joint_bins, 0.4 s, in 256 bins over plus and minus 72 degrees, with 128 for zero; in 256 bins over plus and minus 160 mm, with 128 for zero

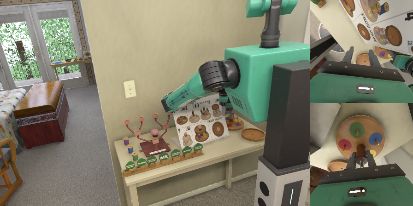R joints 45 23 -65 84 -133 99 -8, 565 -143 76, -8 -17 -98, 87 -49 1, 31. L joints 53 20 -77 114 -123 102 144, 421 1 199, 0 -1 -100, 84 -54 1, 48. Torso joints 787. Base. Camera -795 675 849, 91 -17 -38, -21 -97 -9

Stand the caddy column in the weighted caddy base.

128 127 127 126 127 126 127 49 128 128 128 128 128 128 128 110 128 128 128 128
